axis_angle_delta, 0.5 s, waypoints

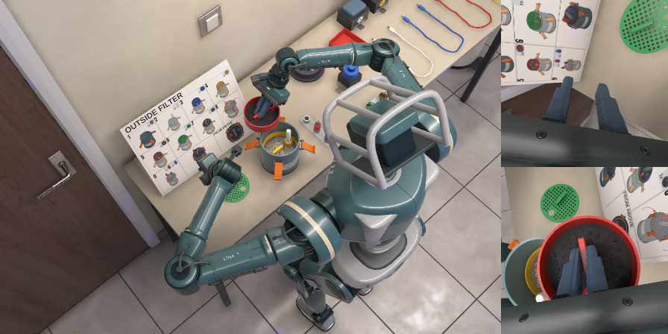R 491 -2 207, 1 55 -84, 100 -2 0, 7. L 434 266 210, 54 6 -84, -84 2 -54, 30. Base. Camera -220 553 1655, 36 -25 -90, -65 -76 -5

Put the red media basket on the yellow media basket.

right position: -8.9 0.0 -0.9; rotation: 0.74 0.39 0.55 0.4; gripper: 0.0
left position: 0.0 0.0 0.0; rotation: 0.14 -0.53 0.84 0.2
base: 0.0 0.0 0.0
